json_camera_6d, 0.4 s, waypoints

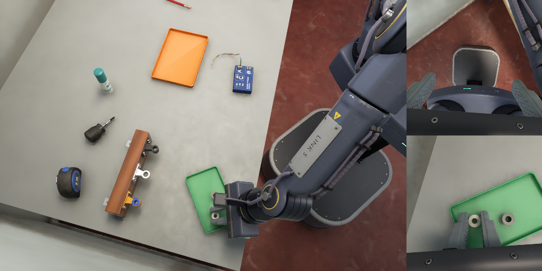R 30 189 692, -52 34 79, -4 -93 37, 17. L 341 12 383, -2 38 93, -61 -74 29, 110. Camera 743, 2 -38 -93
{"right": {"position": [0.030, 0.189, 0.692], "rotation": [-0.855, -0.159, -0.495, -0.043, -0.927, 0.372], "gripper": 0.017}, "left": {"position": [0.341, 0.012, 0.383], "rotation": [-0.792, 0.561, -0.241, -0.610, -0.738, 0.288], "gripper": 0.110}}

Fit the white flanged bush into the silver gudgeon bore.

{"right": {"position": [0.029, 0.189, 0.693], "rotation": [-0.856, -0.162, -0.491, -0.043, -0.924, 0.379], "gripper": 0.020}, "left": {"position": [0.341, 0.012, 0.383], "rotation": [-0.792, 0.560, -0.242, -0.610, -0.738, 0.288], "gripper": 0.110}}
